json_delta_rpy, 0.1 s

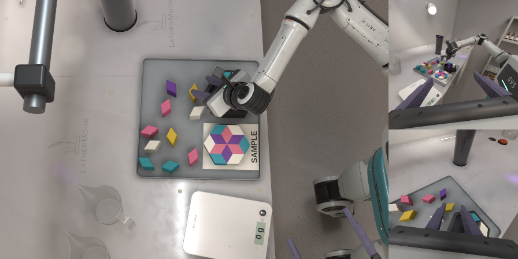R 559 -343 987, 41 -48 -77, -76 -65 0, 46. L 345 96 1184, 23 -91 -36, -88 -35 33, 128. Camera 635 259 2414, -3 -32 -95, -100 8 0

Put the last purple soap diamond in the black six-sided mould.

{"right": {"position": {"x": 18.1, "y": -6.4, "z": -1.5}, "rotation": {"roll": 0.0, "pitch": 0.1, "yaw": 4.1}}}
